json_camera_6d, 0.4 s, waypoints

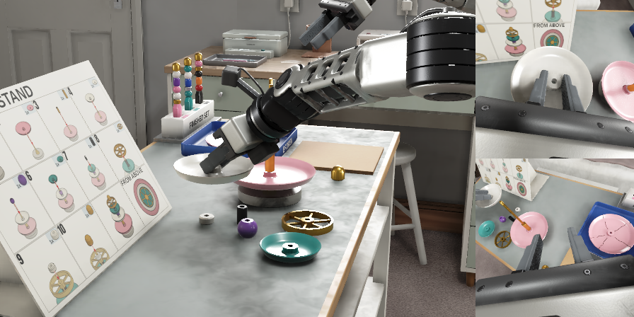R 148 -238 1488, -71 70 -8, -37 -27 89, 42. L -36 6 1170, -60 48 65, 62 -23 75, 23. Base. Camera 484, 0 -96 -30
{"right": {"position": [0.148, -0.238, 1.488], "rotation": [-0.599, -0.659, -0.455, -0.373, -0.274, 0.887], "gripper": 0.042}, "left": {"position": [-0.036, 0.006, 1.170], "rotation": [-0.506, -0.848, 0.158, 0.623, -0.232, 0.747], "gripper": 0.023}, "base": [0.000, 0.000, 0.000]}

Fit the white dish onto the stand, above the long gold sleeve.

{"right": {"position": [0.149, -0.238, 1.488], "rotation": [-0.598, -0.659, -0.455, -0.373, -0.274, 0.887], "gripper": 0.042}, "left": {"position": [0.018, -0.132, 1.242], "rotation": [-0.429, -0.873, 0.232, 0.747, -0.198, 0.635], "gripper": 0.012}, "base": [0.000, 0.000, 0.000]}
